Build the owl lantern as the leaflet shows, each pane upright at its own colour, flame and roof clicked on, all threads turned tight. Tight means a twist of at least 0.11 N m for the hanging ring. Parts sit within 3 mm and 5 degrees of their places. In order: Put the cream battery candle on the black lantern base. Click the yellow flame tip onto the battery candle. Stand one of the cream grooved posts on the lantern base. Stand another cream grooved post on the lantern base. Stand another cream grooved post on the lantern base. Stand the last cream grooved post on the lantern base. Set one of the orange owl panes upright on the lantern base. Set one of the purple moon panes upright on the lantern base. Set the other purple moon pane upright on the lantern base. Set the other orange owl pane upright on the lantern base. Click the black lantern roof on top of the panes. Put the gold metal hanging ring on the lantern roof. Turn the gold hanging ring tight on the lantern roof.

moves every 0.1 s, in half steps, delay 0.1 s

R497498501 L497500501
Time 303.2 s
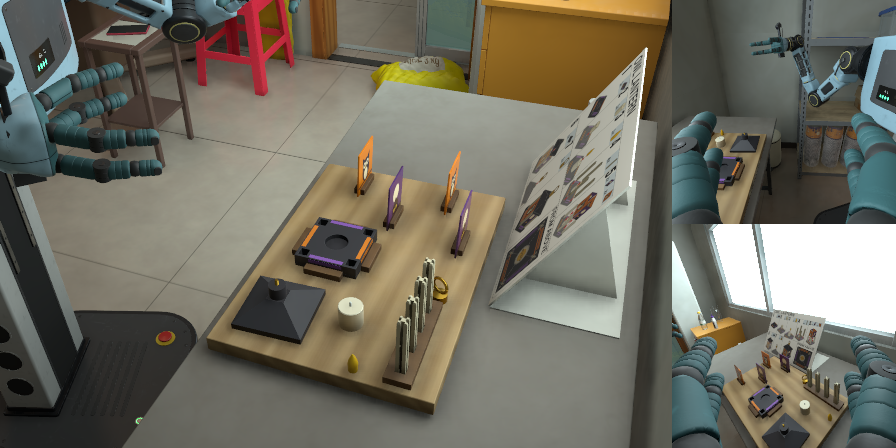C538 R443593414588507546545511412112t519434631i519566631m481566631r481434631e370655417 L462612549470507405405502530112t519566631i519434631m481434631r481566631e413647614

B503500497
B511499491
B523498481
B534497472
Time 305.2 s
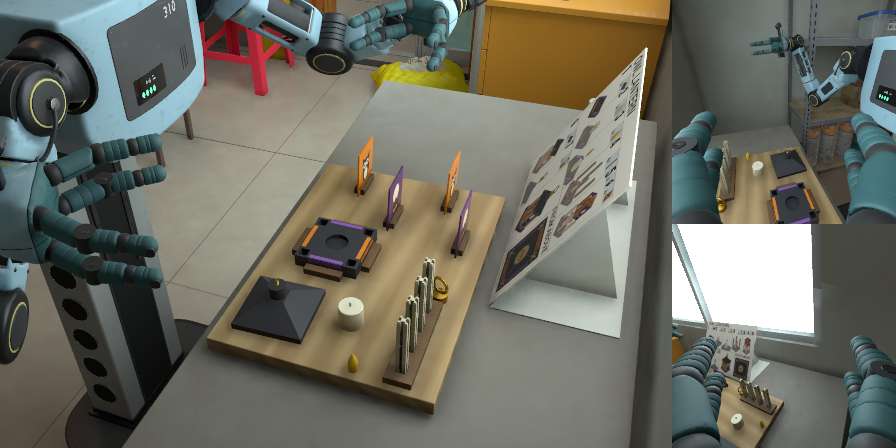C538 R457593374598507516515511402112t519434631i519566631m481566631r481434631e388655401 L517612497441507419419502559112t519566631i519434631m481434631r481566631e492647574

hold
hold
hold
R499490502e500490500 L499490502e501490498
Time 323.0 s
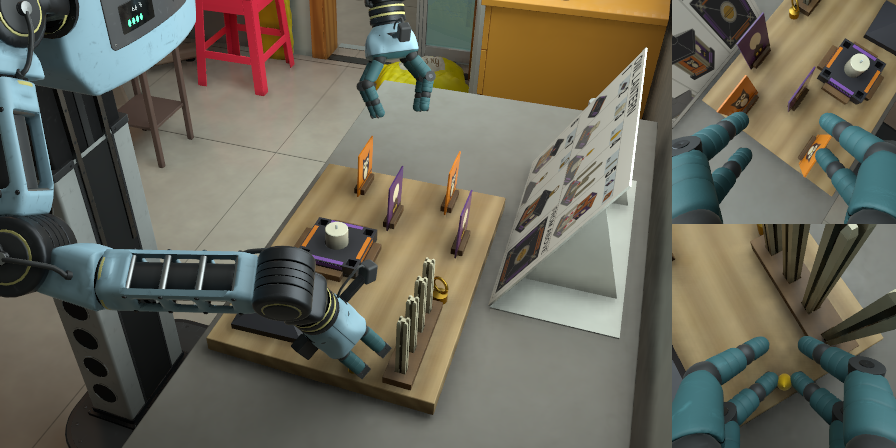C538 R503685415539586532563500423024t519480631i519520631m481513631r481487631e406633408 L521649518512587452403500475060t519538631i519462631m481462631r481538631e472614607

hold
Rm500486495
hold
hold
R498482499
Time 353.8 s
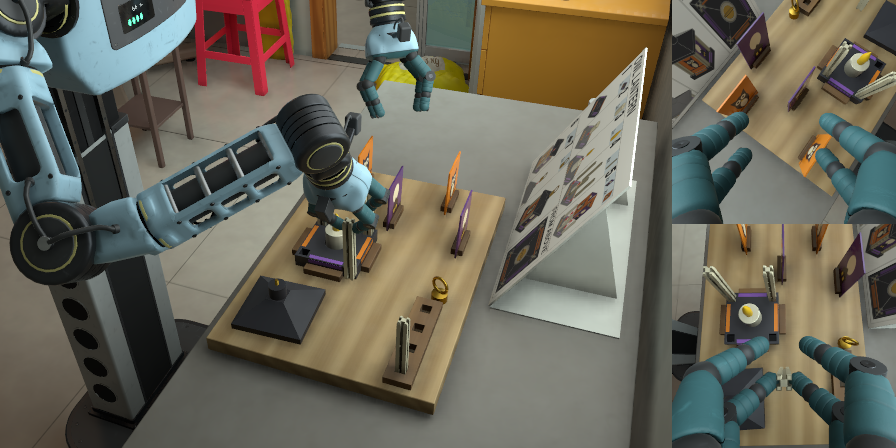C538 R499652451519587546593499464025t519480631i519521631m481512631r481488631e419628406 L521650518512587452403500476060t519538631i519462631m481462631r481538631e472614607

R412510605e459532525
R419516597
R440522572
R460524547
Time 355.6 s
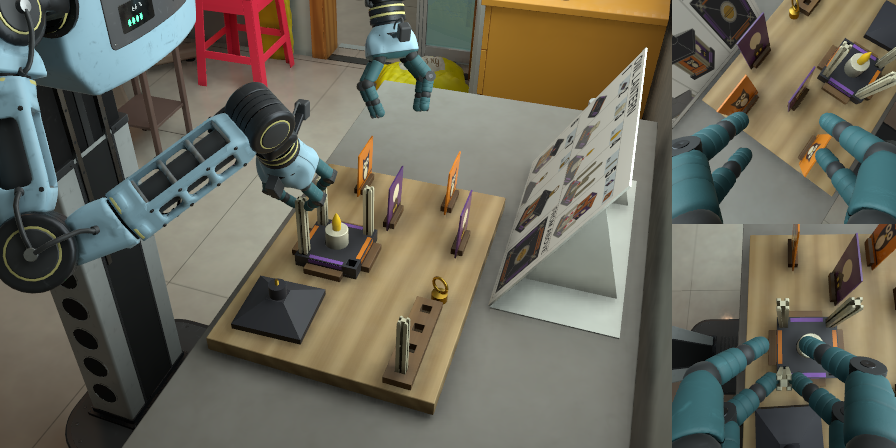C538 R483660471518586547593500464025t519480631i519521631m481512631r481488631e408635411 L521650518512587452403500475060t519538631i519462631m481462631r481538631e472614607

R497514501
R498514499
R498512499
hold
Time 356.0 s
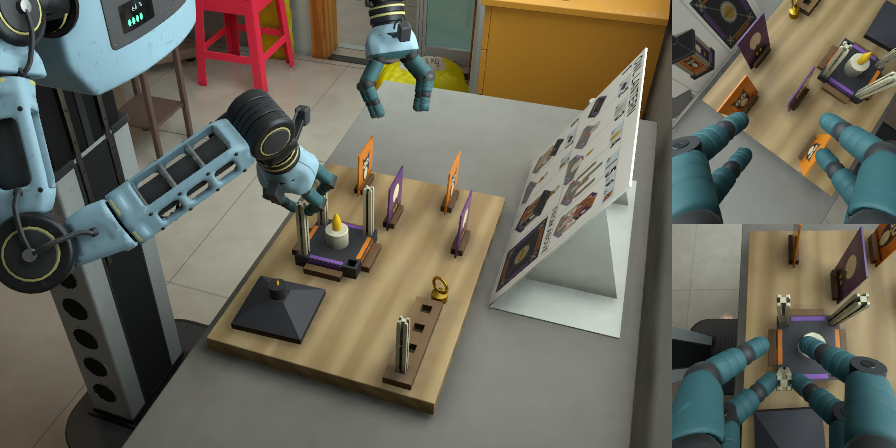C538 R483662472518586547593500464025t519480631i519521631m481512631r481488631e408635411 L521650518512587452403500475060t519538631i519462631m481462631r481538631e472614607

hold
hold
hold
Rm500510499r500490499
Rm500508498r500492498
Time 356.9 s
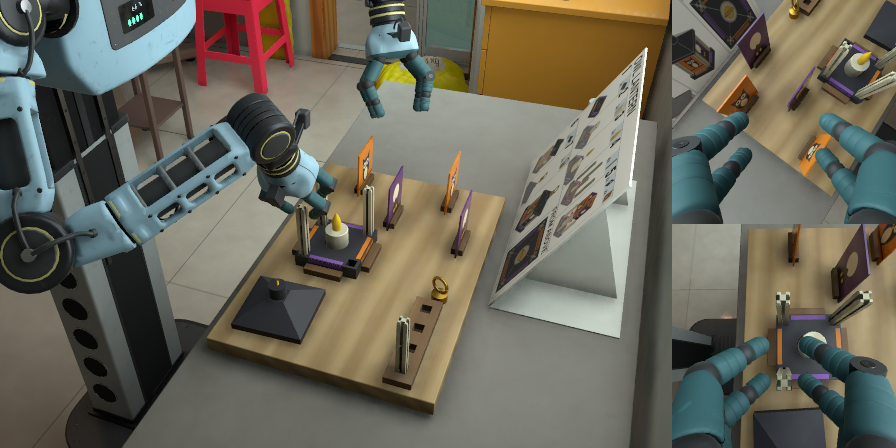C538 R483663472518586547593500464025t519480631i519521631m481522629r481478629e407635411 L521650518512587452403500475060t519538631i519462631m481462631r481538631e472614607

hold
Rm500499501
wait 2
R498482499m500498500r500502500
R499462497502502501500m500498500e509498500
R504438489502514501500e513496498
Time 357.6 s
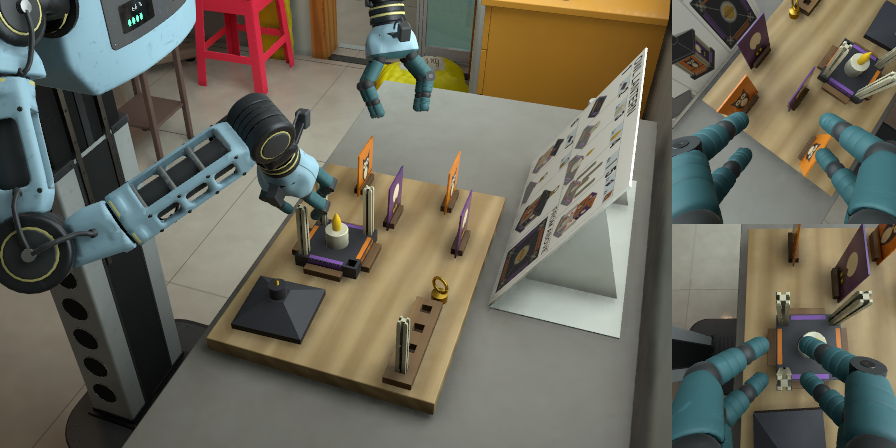C538 R483663472518586547593500464025t519480631i519521631m481522631r481478631e407635411 L521650518512587452403500475060t519538631i519462631m481462631r481538631e472614607

R512424475500528500500e514494496
R528426445500546500500e508492490
R544440417500560500500e501492487
R554460398500572500500e496492486
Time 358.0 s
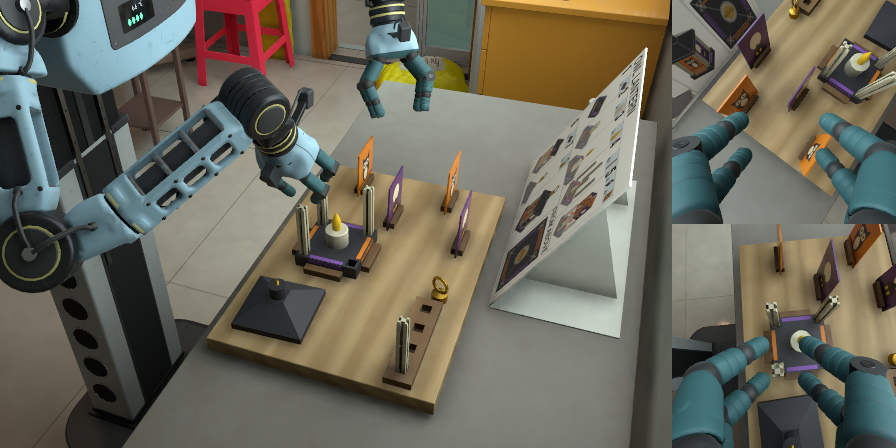C538 R485652468524586545588500452025t519480631i519521631m481521631r481479631e409634410 L521650518512587452403500475060t519538631i519462631m481462631r481538631e472614607

R559478389500580500500e494496490
R561490385498584499500e496500495
R563500386498586499500e501502503
R562506388498586499500e509504509
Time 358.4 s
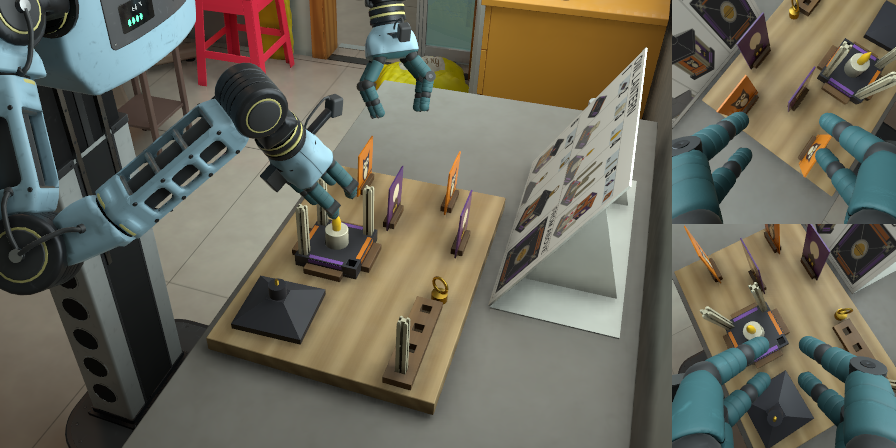C538 R495647450540586532561501421025t519480631i519521631m481521631r481479631e409633408 L521650518512587452403500475060t519538631i519462631m481462631r481538631e472614607

R562512388498588499500e516504513
R564518389498588499500e525502512
R565524387498586499500e534488496
R566530388498582499500e540472477
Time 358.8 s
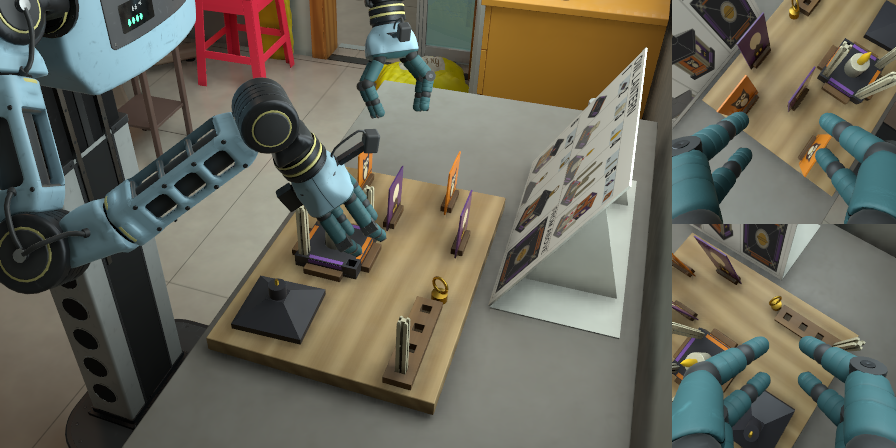C538 R507649429550586507511501401025t519480631i519521631m481521631r481479631e412633410 L521649518512587452403500475060t519538631i519462631m481462631r481538631e472614607

R564534392496574498500e543460464
R551536412496560498500e537460466
R536532435498542499500e528468474
R519522462498524499500e518480485
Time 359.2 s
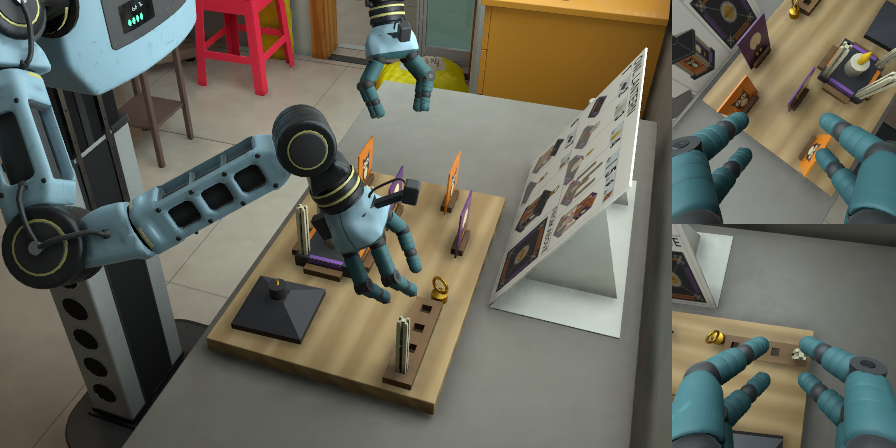C538 R516654414548587488475501403025t519480631i519521631m481521631r481479631e417629406 L521650518512587452403500475060t519538631i519462631m481462631r481538631e472614607

R508512482498512499500e509490491
hold
hold
hold
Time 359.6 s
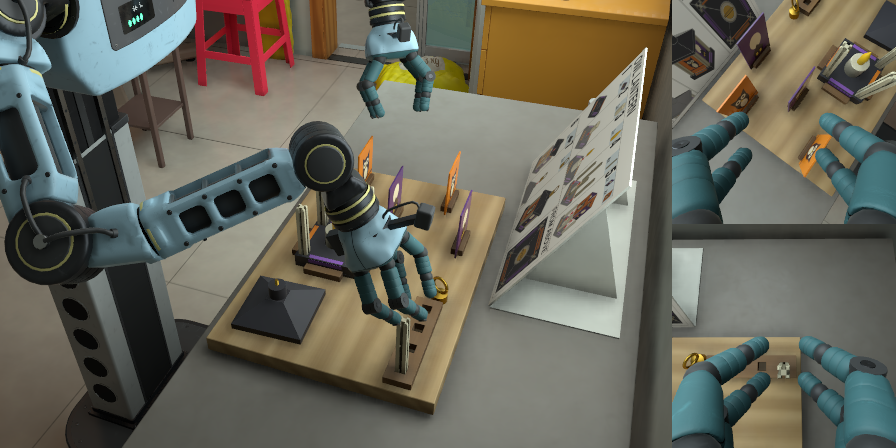C538 R518657409547586482465500406025t519480631i519521631m481521631r481479631e419626403 L521650518512587452403500475060t519538631i519462631m481462631r481538631e472614607

hold
R498506499
R500514500
R503528499
R504538500
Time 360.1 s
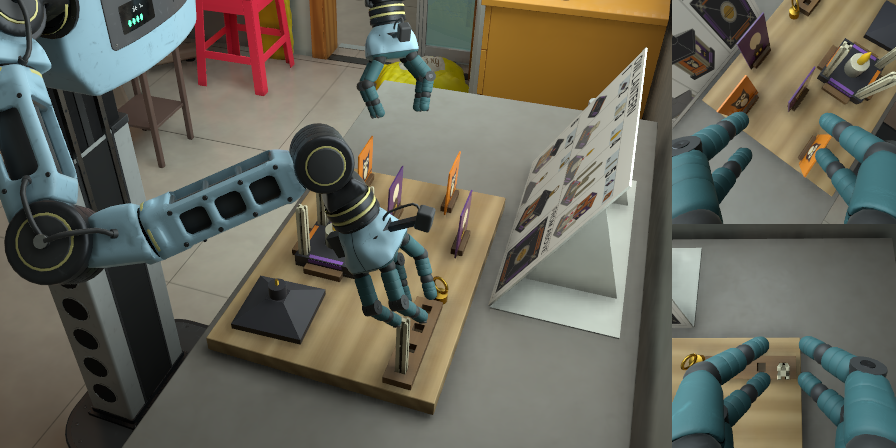C538 R519658409547586482465500407025t519480631i519521631m481521631r481479631e419626403 L521649518512587452403500475060t519538631i519462631m481462631r481538631e472614607

R504538497
R503530499
R501518498
hold
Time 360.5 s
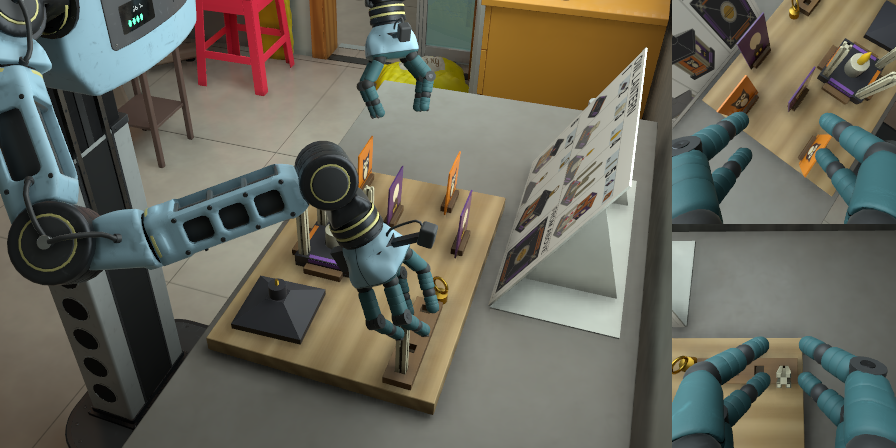C538 R520664409547586482464500407025t519480631i519521631m481521631r481479631e419627405 L521650518512587452403500475060t519538631i519462631m481462631r481538631e472614607

hold
hold
hold
Rm500487498r500513498
Rm500486497r500514497
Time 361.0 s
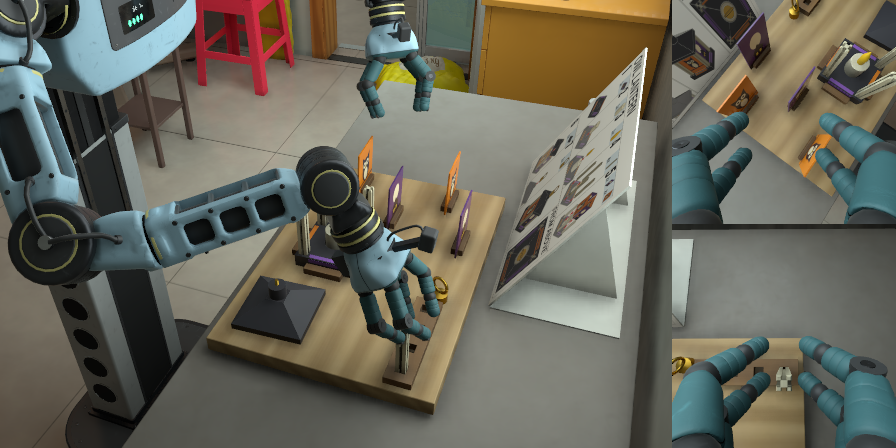C538 R520665409547586482465500406025t519480631i519521631m481521631r481479631e419627405 L521650518512587452403500475060t519538631i519462631m481462631r481538631e472614607

Rm500486497r500514497
Rm500486496r500514496
Rm500485495r500515495
hold
R497500501
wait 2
R498492499
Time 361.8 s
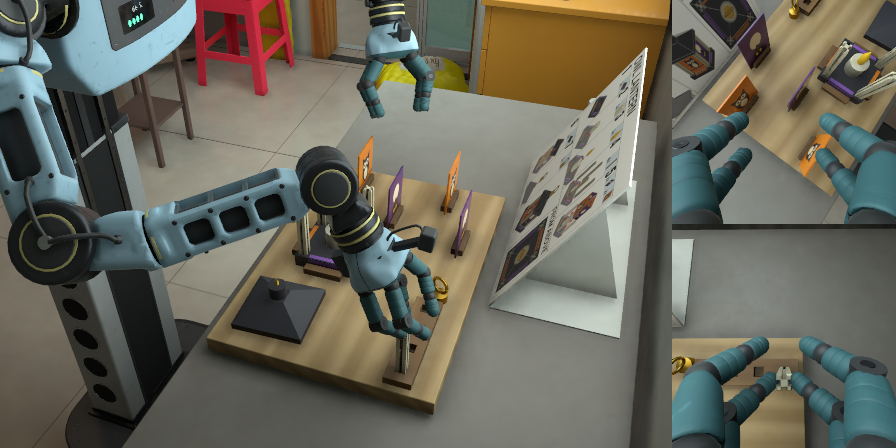C538 R520665409547586482465500406025t519480631i519521631m481512631r481488631e419627405 L521649518512587452403500475060t519538631i519462631m481462631r481538631e472614607

R498480499
R498462499
R497450505
R489446528e509484489
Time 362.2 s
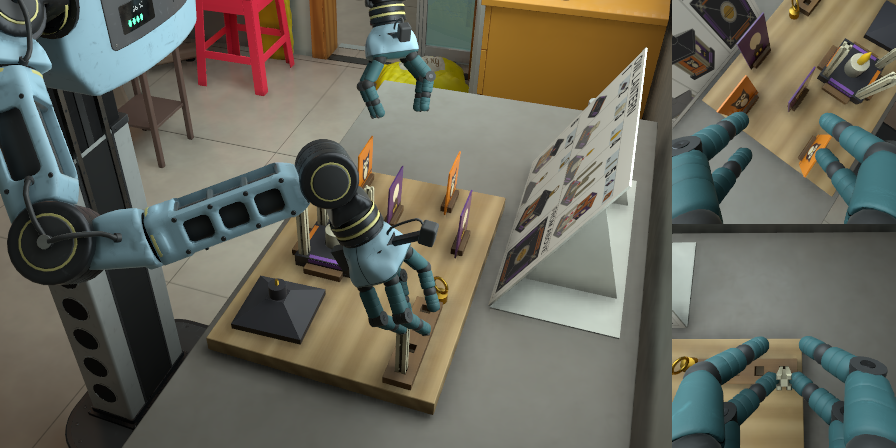C538 R520661409547586482465500406025t519480631i519521631m481512631r481488631e419627404 L521650518512587452403500475060t519538631i519462631m481462631r481538631e472614607

R480454557e508488493
R468464590e510490494
R460472613e514492499
R455482626e522486498
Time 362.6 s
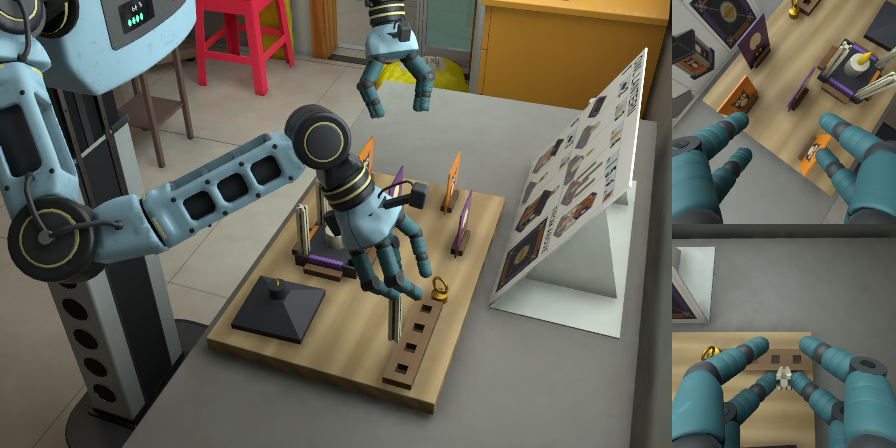C538 R517654418547586482464500407025t519480631i519521631m481512631r481488631e420625403 L521650518512587452403500475060t519538631i519462631m481462631r481538631e472614607

R454488632e533480498
R453496634e546474500
R453500634e553472507
R452508631e561470513
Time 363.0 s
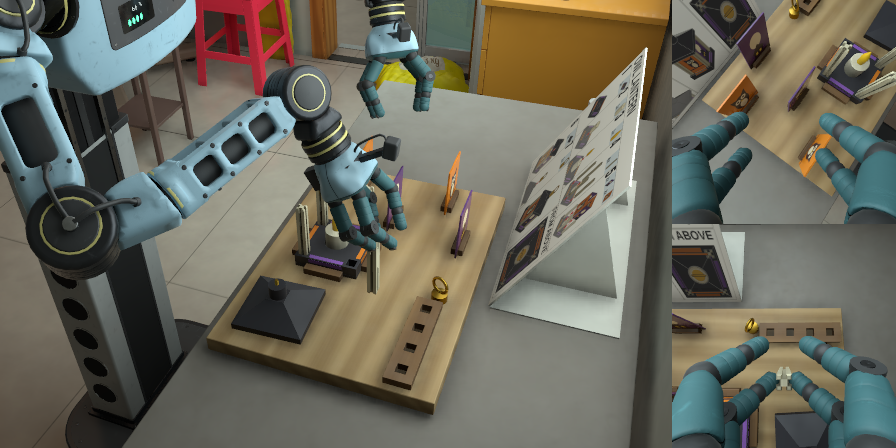C538 R510652440548586481464499407025t519480631i519521631m481512631r481488631e425622403 L521650518512587452403500475060t519538631i519462631m481462631r481538631e472614607

R456516622e563470519
R466524591e551472515
R477528558e536476509
R487522527e520484502
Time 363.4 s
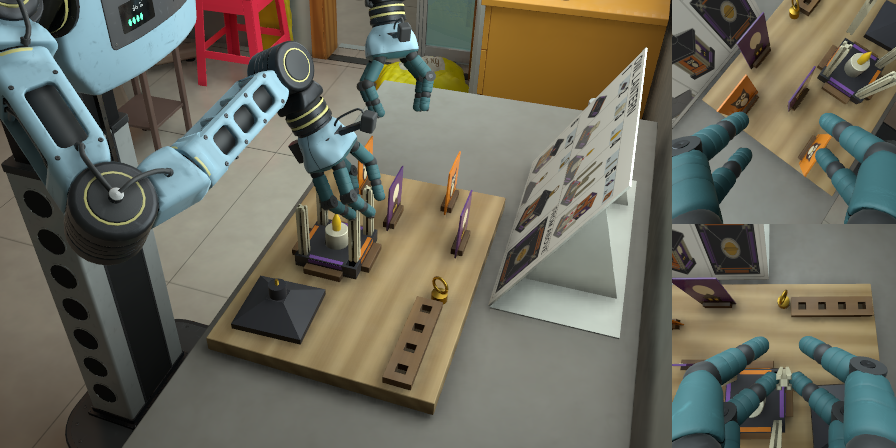C538 R504655458548586481464499407025t519480631i519521631m481512631r481488631e434618405 L521650518512587452403500475060t519538631i519462631m481462631r481538631e472614607

hold
hold
hold
hold
R498500499
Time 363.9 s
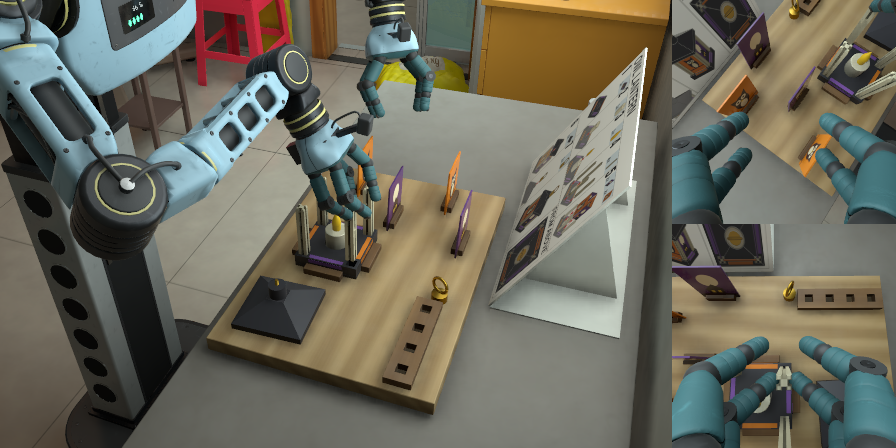C538 R503657460547586482465500407025t519480631i519521631m481512631r481488631e437616405 L521650518512587452403500475060t519538631i519462631m481462631r481538631e472614607

R498504499
R498508499502498501500
R496512498
R496512498
R496514498501500498500
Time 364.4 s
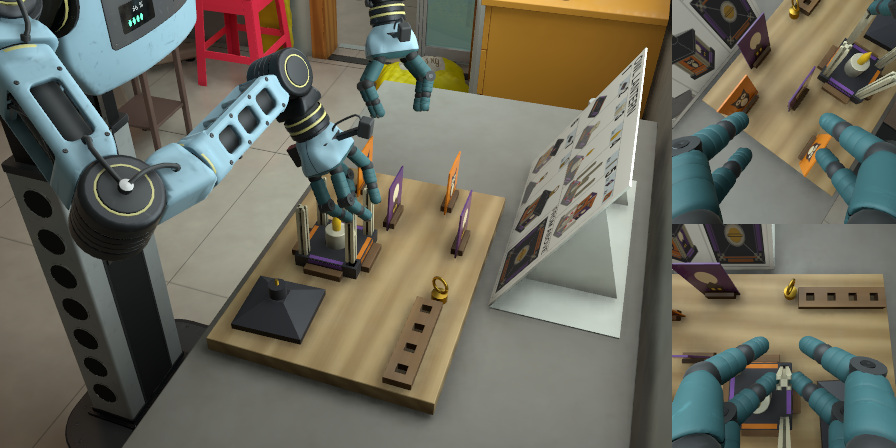C538 R503659460547587483465500406025t519480631i519521631m481512631r481488631e437616405 L521650518512587452403500475060t519538631i519462631m481462631r481538631e472614607

R498514499
R498514499
R498514499
R497514501500500500500
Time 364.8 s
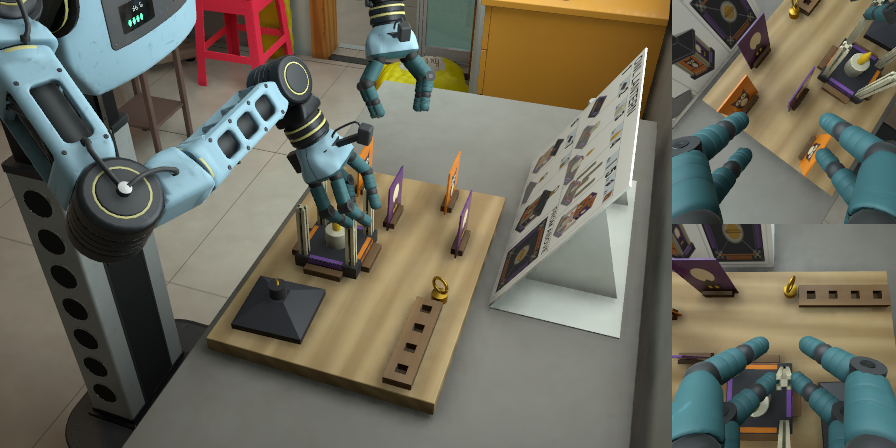C538 R503661460548586483465500406025t519480631i519521631m481512631r481488631e436617405 L521650518512587452403500475060t519538631i519462631m481462631r481538631e472614607

R497514501
hold
hold
hold
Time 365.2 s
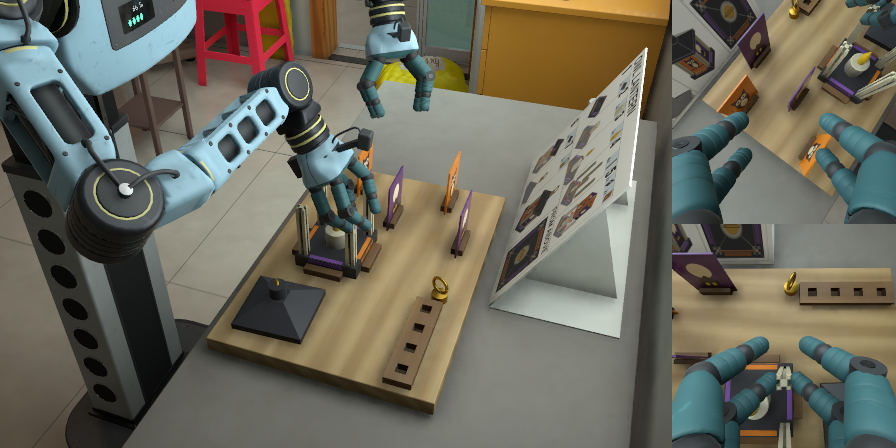C538 R503663460547586483465500406025t519480631i519521631m481512631r481488631e436617406 L521650518512587452403500475060t519538631i519462631m481462631r481538631e472614607

hold
Rm500510499r500490499
Rm500508498r500492498
hold
Rm500509500r500491500
Rm500505501r500495501
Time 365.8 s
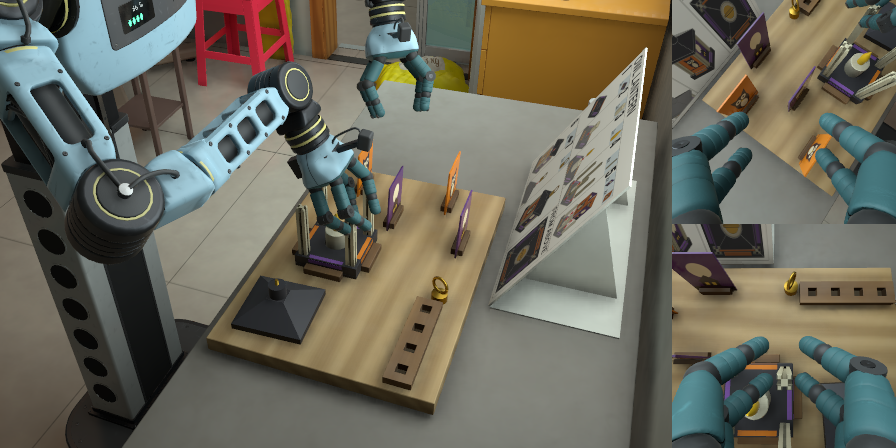C538 R503663460547586483465500406025t519480631i519521631m481519629r481480629e436617406 L521650518512587452403500475060t519538631i519462631m481462631r481538631e472614607

Rm500503502r500498502
Rm500500501
Rm500499501
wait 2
R498484499 L515504494500508500500t500488500i500512500m500512500r500488500
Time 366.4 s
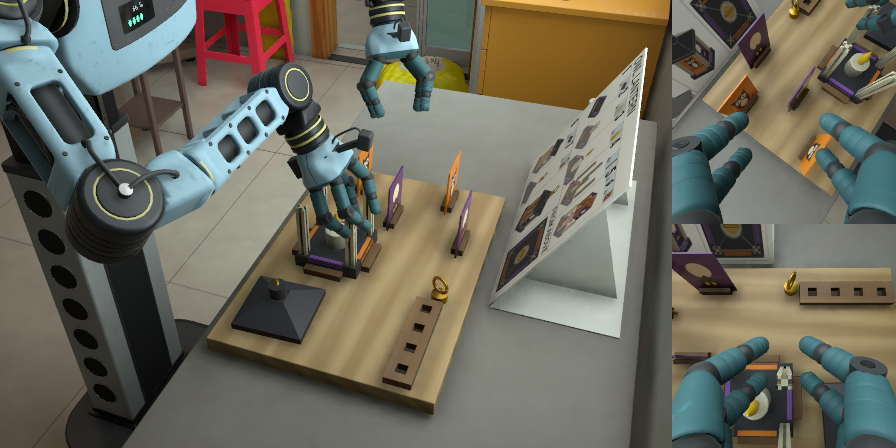C538 R503663460547586483465500406025t519480631i519521631m481523631r481477631e435617406 L521650518512587452403500475060t519538631i519462631m481462631r481538631e472614607

R498466499 L536510488502520501500
R499440497500498500500 L566520479505540503500t500488500i500512500m500512500r500488500
R498422495500492500500e515460481 L590528470507560504500t500488500i500513500m500513500r500487500
R498416478498474499500e502438455 L601536462510572503500
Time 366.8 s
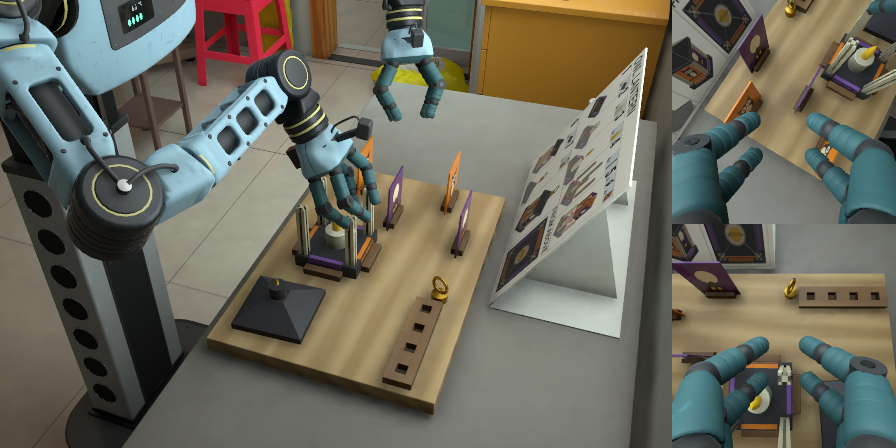C538 R503657460548586483466500406025t519480631i519521631m481523631r481477631e436616405 L528652516504588452401499489036t519526631i519473631m481473631r481527632e476616602

R496418461499456497500 L600540459510576503500t500491498i500515496m500515496r500485496
R496424445499438497500 L578542463509564500500t500496500i500505500m500505500r500495500
R496428436501428498500 L549538473507548499500t500490496i500515494m500515494r500485494
R496434434502424496500e414444428 L525526484504528497500t500481491i500527485m500528485r500473485
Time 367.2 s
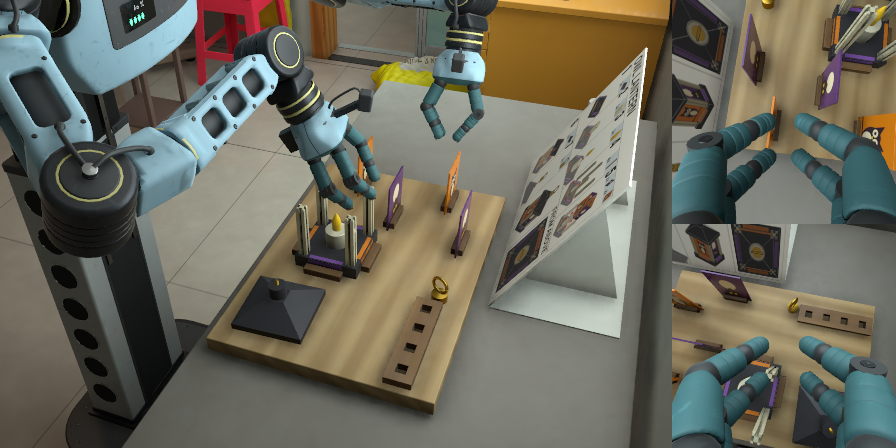C538 R504645454551586495490500401025t519480631i519521631m481523631r481477631e434606396 L543659510484589458404496528014t519516630i519485630m481485630r481515630e490617582

R497436432502422496500 Lt500496499i500507498m500507498r500493498
R498442430500422496500 Lt500507503i500490504m500491504r500509504
R501444428500422496500 Lt500508504m500489504r500510504
R503446424502424496500 Li500491504m500492503r500508503
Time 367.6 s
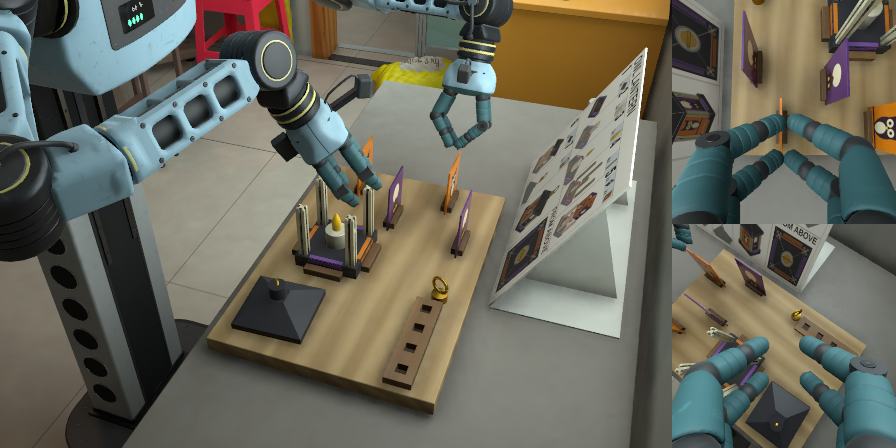C538 R503635444549585517532500405025t519480631i519521631m481523631r481477631e420597385 L545661509481590461407496536005t519512629i519491628m481491629r481510629e494616576

R503452424505430496500
R501466436505444496500 L497500501
R500484454503460495500
R498496474
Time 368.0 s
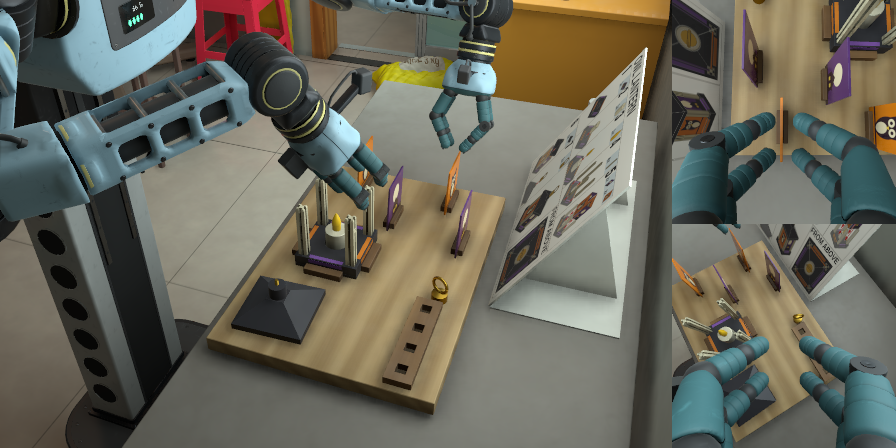C538 R503628433541584535564500424025t519480631i519521631m481523631r481478631e412591381 L545662509481590461407496536014t519515631i519485631m481485631r481515631e494616576

R500500488501490498500
hold
hold
hold
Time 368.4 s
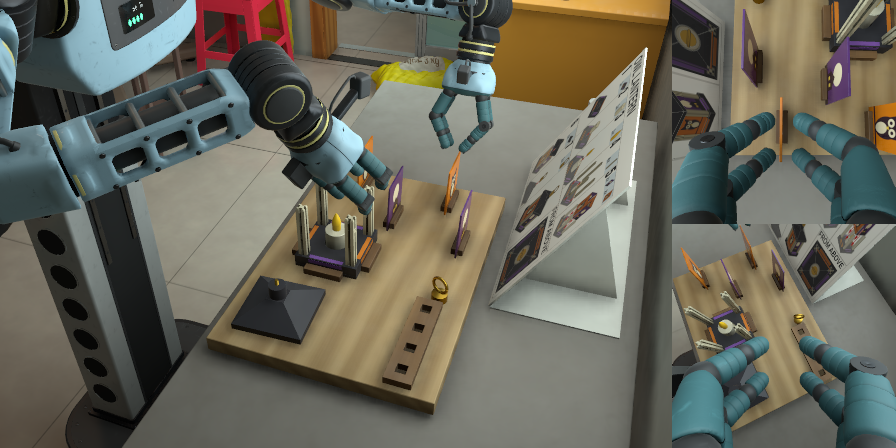C538 R503628430539583538570500428025t519480631i519521631m481523631r481477631e410591381 L545662509481590461407496536014t519515631i519485631m481485631r481515631e494616576

hold
R497498501 L498508499
L497518496502500501500
L497538494
L496552491
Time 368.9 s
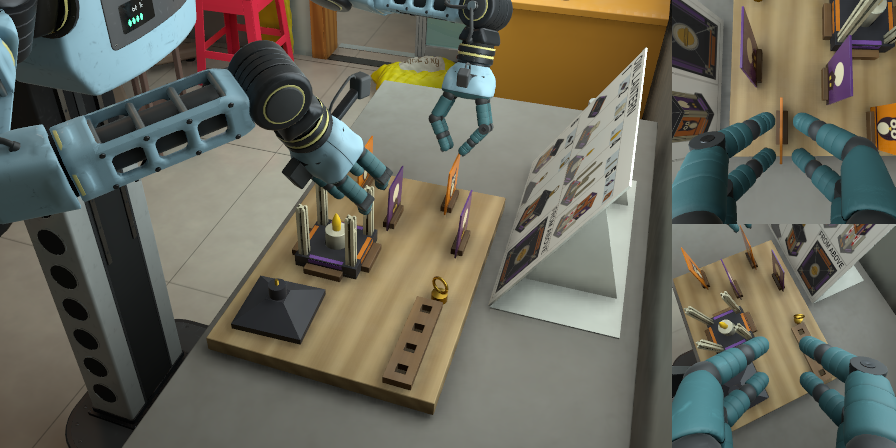C538 R503628430539583538570500428025t519480631i519521631m481523631r481477631e410591381 L545664508481590461407496536015t519515631i519485631m481485631r481515631e494616576

L495552493
L495540493
L496524498
hold
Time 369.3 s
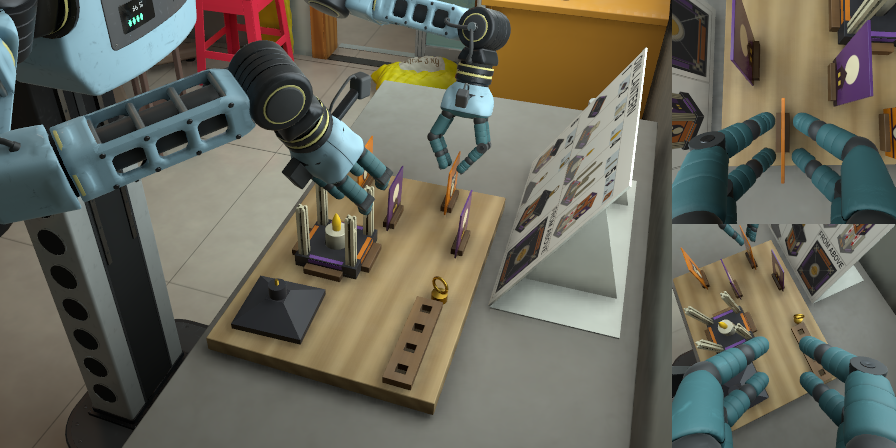C538 R503628430539584538570500428025t519480631i519521631m481523631r481477631e410591381 L545672507481590462407495536015t519515631i519485631m481485631r481515631e493618573

hold
hold
hold
Lt500496500i500505500m500504500r500496500
hold
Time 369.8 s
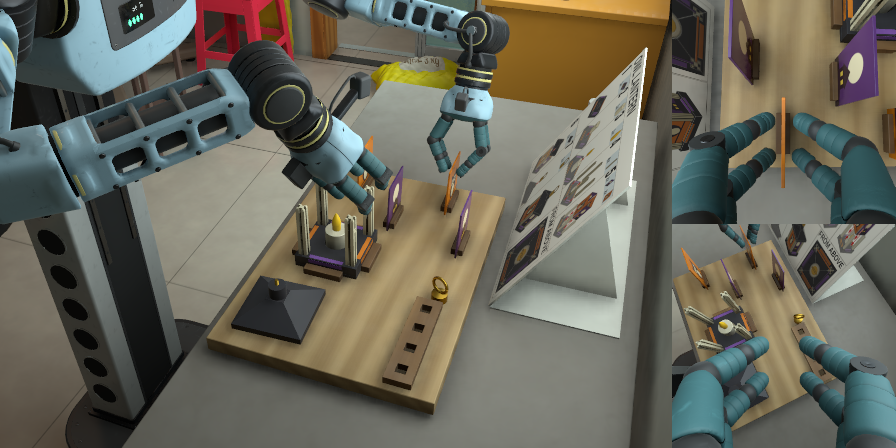C538 R503628430539584538570500428025t519480631i519521631m481523631r481477631e410591381 L545672507481590462407496536014t519515631i519485631m481485631r481515631e493619573

Lt500496500i500505500m500504500r500496500
Lt500496500i500505500m500504500r500496500
Lt500496500i500505500m500504500r500496500
Lt500496500i500505500m500504500r500496500
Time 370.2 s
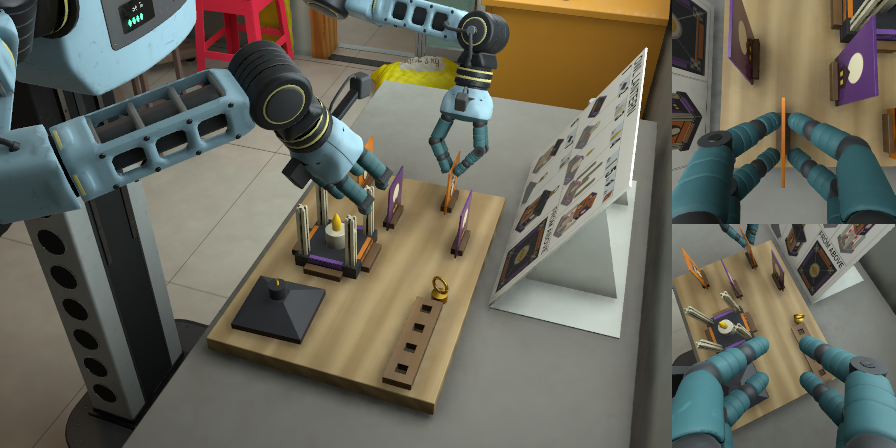C538 R503628430539583538570500428025t519480631i519521631m481523631r481477631e410591381 L545672507481590462407496536003t519510631i519491631m481489631r481511631e493619573

Lt500495500i500505500m500505500r500496500
Lt500501500i500500499m500505500r500495500
Lt500496498i500507496m500505497r500495497
Lt500490495i500517491m500514492r500485492
Lt500484491i500525485m500522486r500477486
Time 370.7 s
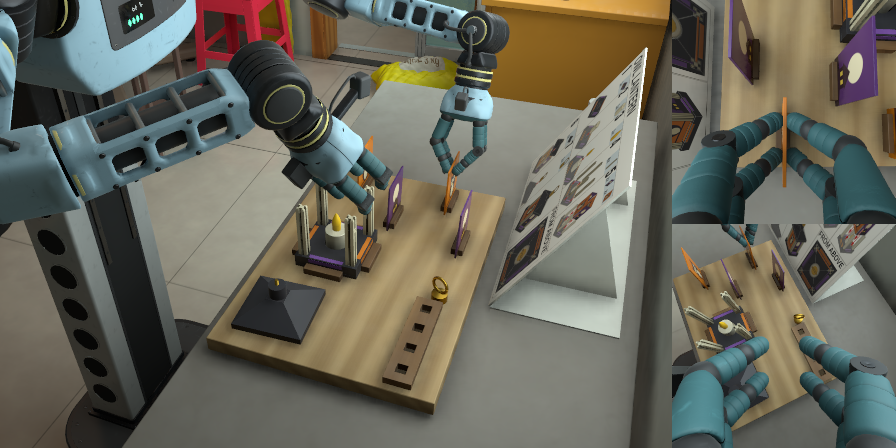C538 R503628430539583538570500428025t519480631i519521631m481523631r481477631e410591381 L545672507481590462407496536000t519508631i519493631m481492631r481508631e493619573

Lt500484491i500525485m500523486r500477486
hold
L497490501
L497478501
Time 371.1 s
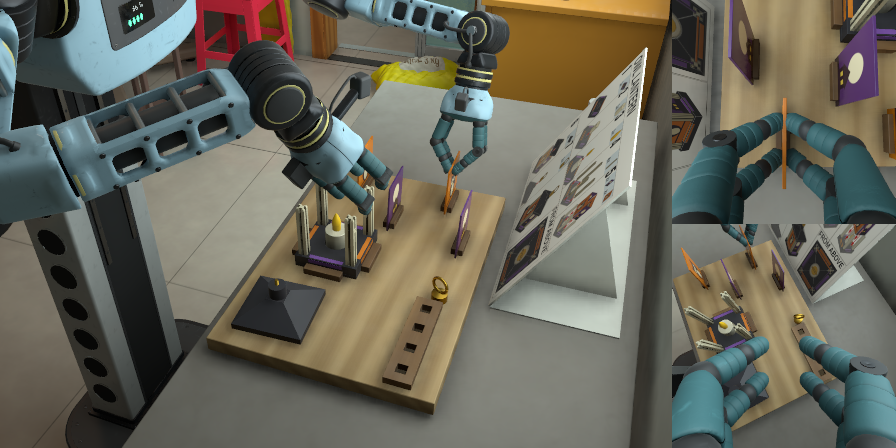C538 R503628430539583538570500428025t519480631i519521631m481523631r481477631e410591381 L545672507481590462407496536000t519507630i519494631m481493630r481507630e493619573

L497456501e504494502
L491436495e505492503
L473418478
L450410459498500499500
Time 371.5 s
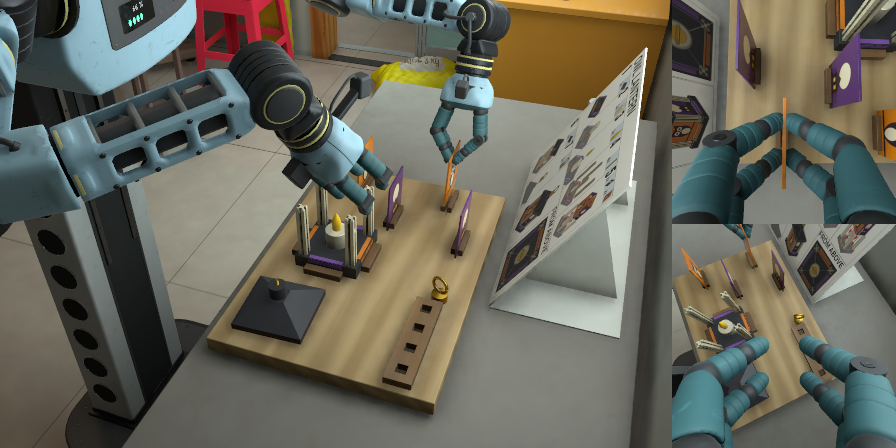C538 R503628430539584538570500428025t519480631i519521631m481523631r481477631e410591381 L544665506481590462407496536000t519507630i519494631m481493630r481507630e493618574

L427412437
L410420423498500499500
L401430415498500499500
L395438412499500497500
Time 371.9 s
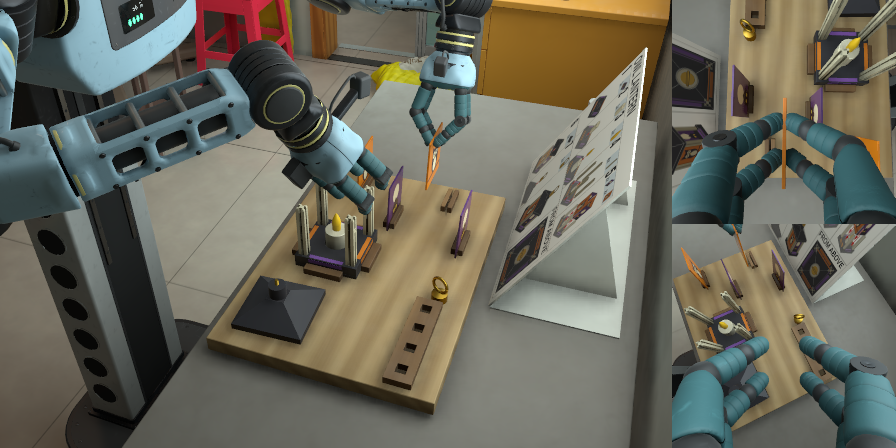C538 R503628430539584538570500428025t519480631i519521631m481523631r481477631e410591381 L533651496483590461406497535000t519507630i519494631m481493630r481507630e493617575

L395444410e502514455
L393452409498502499500e500516445
L395462410498502499500e500516438
L402472416496502498500e499514440
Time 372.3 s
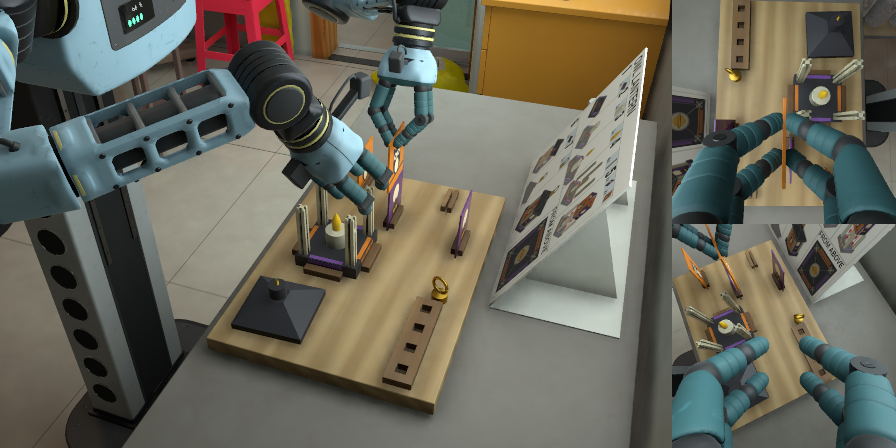C538 R503628430539584538570500428025t519480631i519521631m481523631r481477631e411591381 L516643482484591461407499535000t519507630i519494631m481493630r481507630e493619569

L425490438
L451506461
L475512484
L489508494
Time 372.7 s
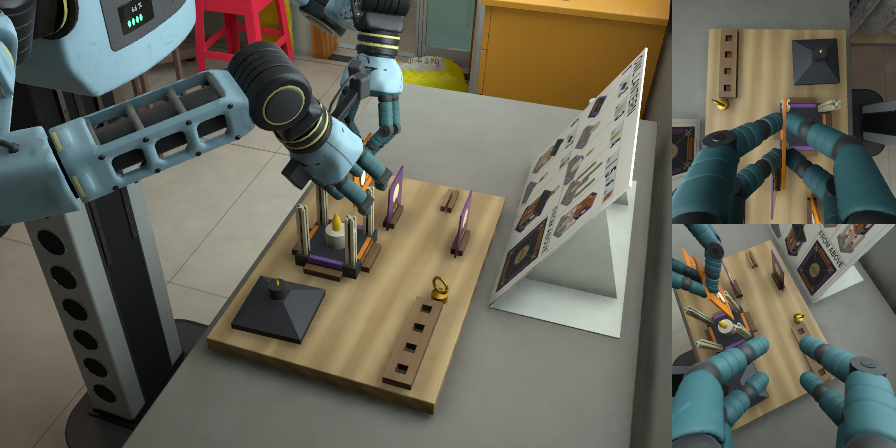C538 R503628430539583538570500428025t519480631i519521631m481523631r481477631e411591381 L504642471485590460407500536000t519507630i519494631m481493630r481507630e493622561

hold
hold
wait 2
L498498504
L500498504
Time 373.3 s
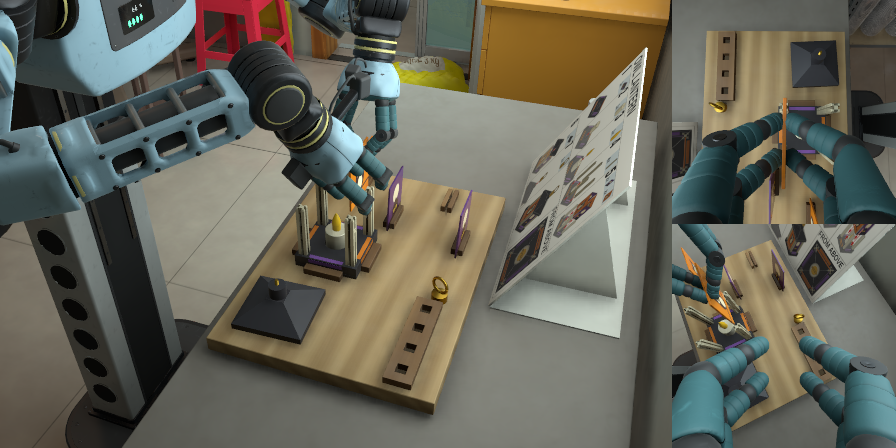C538 R503628430539583538570500428025t519480631i519521631m481523631r481477631e411591381 L504642471484590460407500536000t519507630i519494631m481493630r481507630e492622561

hold
hold
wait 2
L499502502500498500500
L497506501
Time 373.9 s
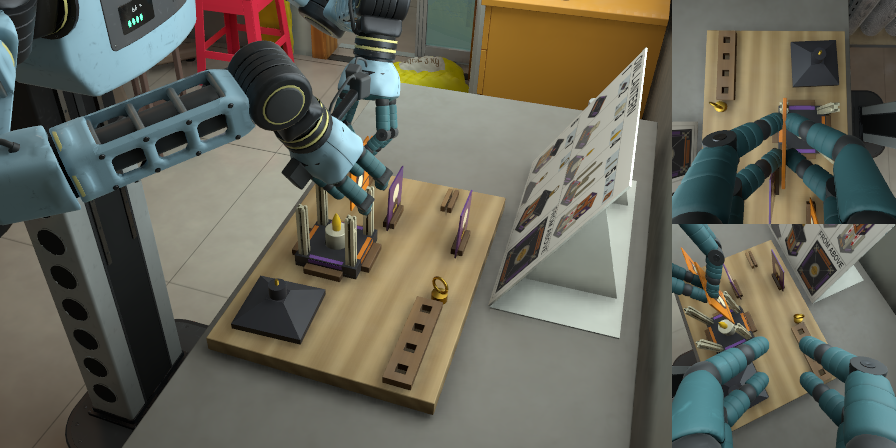C538 R503628430539583538570500428025t519480631i519521631m481523631r481477631e411591381 L504642471484590460407500536000t519507630i519494631m481493630r481507630e493622561

L497510501500496500500
L498512504
L498514504
L498514504
